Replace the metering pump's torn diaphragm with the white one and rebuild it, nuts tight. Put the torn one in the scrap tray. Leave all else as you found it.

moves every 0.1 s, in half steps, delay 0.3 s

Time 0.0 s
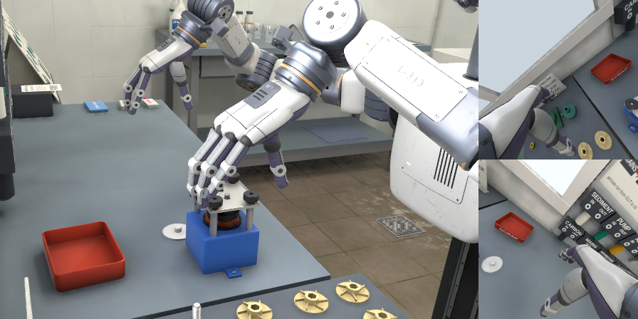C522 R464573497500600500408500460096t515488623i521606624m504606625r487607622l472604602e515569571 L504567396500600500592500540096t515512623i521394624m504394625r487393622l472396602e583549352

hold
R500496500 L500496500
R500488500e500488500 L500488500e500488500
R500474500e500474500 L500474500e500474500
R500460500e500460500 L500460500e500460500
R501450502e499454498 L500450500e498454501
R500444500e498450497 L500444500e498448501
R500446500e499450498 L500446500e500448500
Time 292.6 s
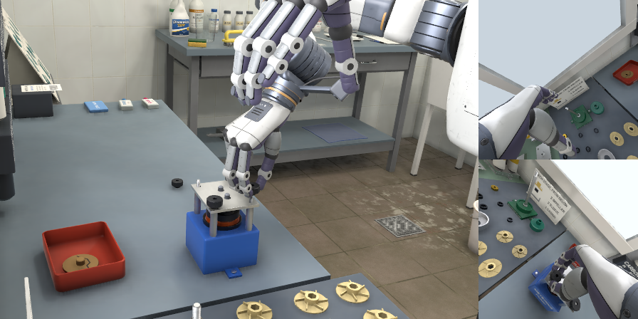C522 R510587438500600499423500436017t515531624i524562625m507562625r490543556l478542551e521516535 L515527369500600500592500540096t515512623i521394624m504394625r487393622l472396602e594510326

hold
hold
hold
R500502500501520502500
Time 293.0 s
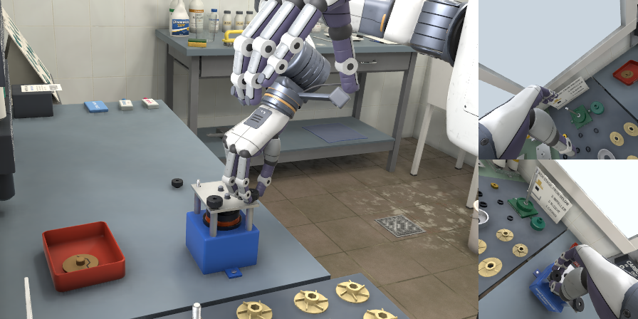C522 R510590438500600499423500436017t515531624i524562625m507562625r490543556l478542551e520517534 L515527369500600500592500540096t515512623i521394624m504394625r487393622l472396602e594510326

R500502500503544501500e483498464
R500502500502576499500
R499502498500598500500
R499502498500610500500e468508389
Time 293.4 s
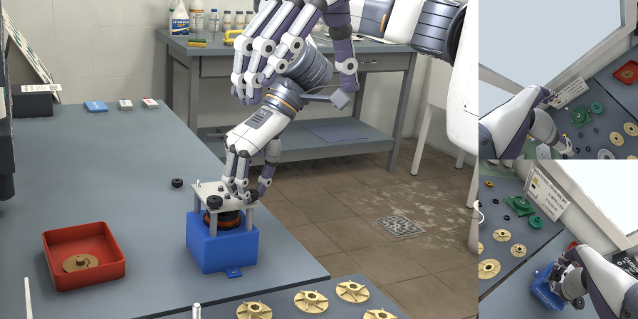C522 R510590438500600500418499443017t515531624i524562625m507562625r490543556l478542551e520517533 L516527370500600500592500540096t515512623i521394624m504394625r487393622l472396602e594510326

R499500498500614500500
R499502498502614499500e484500390
R499502498502612499500e496466394
R498502501502612499500e507438396
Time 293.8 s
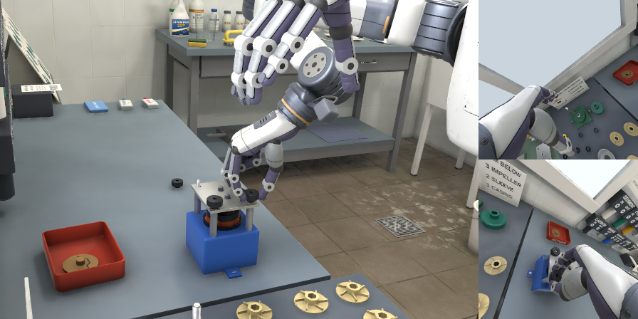C522 R510590438500600499400500506017t515531624i524562625m507562625r490543556l478542551e514518517 L516527369500600500592500540096t515512623i521394624m504394625r487393622l472396602e594510326

R497500499503614501500e507464421
R497500499502614499500
R498502501500612500500
R497502502499614498500
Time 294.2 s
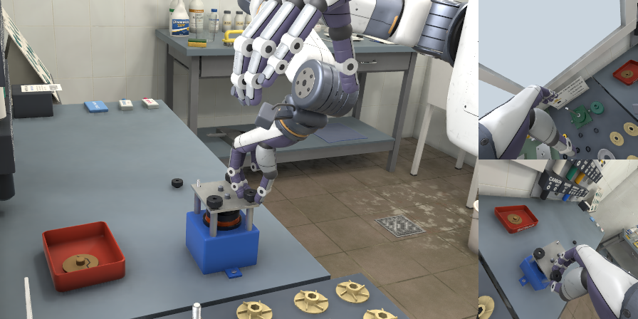C522 R510590438500600499434500575017t515531624i524562625m507562625r490543556l478542551e513513496 L516527369500600500592500540096t515512623i521394624m504394625r487393622l472396602e594510326

R498500501500614500500e498524497
R498500501500614500500
R498502501500612500500
R498502504497612499500
